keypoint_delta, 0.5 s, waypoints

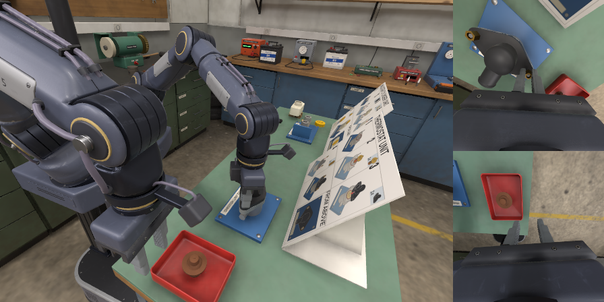R -100 322 197, 0 100 0, -36 0 -93, 36. L 71 401 397, 0 100 0, 7 0 -100, 12. Camera 493, 3 54 84, 100 -6 0

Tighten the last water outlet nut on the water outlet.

R500500500 L500501500480500522519500479
